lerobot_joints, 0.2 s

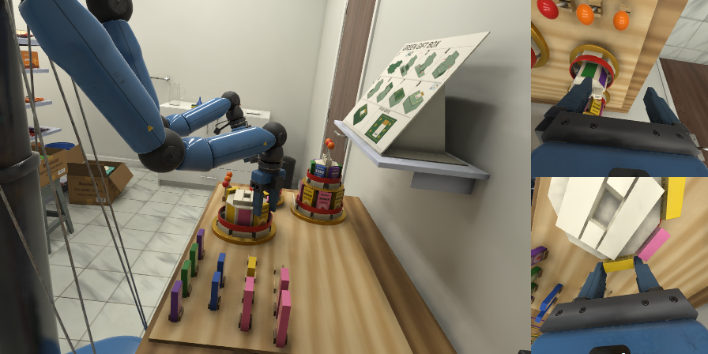R joints -30 28 72 0 -99 86, 531 46 113, 0 0 -100, 83 55 0, 51. L joints 34 14 99 17 -96 -43, 526 434 165, 39 -9 -91, 24 97 0, 92. Torso joints 801. Base. Camera 339 -821 523, 20 92 -33, 98 -17 11
{"right_j1.pos": -30.2, "right_j2.pos": 27.9, "right_j3.pos": 71.5, "right_j4.pos": -0.3, "right_j5.pos": -99.3, "right_j6.pos": 86.5, "right_grip.pos": 54, "left_j1.pos": 33.8, "left_j2.pos": 13.9, "left_j3.pos": 98.8, "left_j4.pos": 17.3, "left_j5.pos": -95.7, "left_j6.pos": -43.4, "left_grip.pos": 98, "t1.pos": 800.6, "forward.pos": 0.0, "left.pos": 0.0, "turn_left.pos": 0.0}

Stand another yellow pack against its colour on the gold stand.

{"right_j1.pos": -30.2, "right_j2.pos": 28.0, "right_j3.pos": 71.3, "right_j4.pos": -0.3, "right_j5.pos": -99.2, "right_j6.pos": 86.5, "right_grip.pos": 61, "left_j1.pos": 33.8, "left_j2.pos": 13.9, "left_j3.pos": 98.8, "left_j4.pos": 17.3, "left_j5.pos": -95.7, "left_j6.pos": -43.4, "left_grip.pos": 98, "t1.pos": 800.6, "forward.pos": -0.1, "left.pos": 0.2, "turn_left.pos": 0.0}
